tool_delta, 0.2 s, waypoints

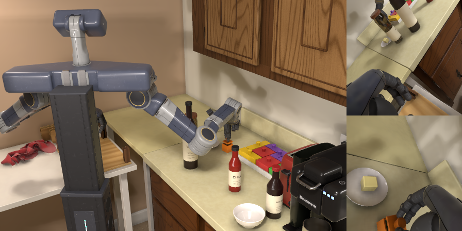R 226 897 1807, -1 100 -1, 10 1 99, 12, tips 14 34 124, 23 62 125, 6 61 125, -10 43 56, -22 42 51. L -411 824 1800, 0 100 0, -100 0 -5, 22, tips 15 -29 124, 24 -65 126, 6 -65 125, -10 -40 66, -21 -39 60. Base. Camera 971, -2 39 92, 100 5 0

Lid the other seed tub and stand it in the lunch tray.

R499500505500500500488t501510497i499494498m501496499r500500500l500500500 L500500500t500500500m500500500r500500500l500500500 B500500500
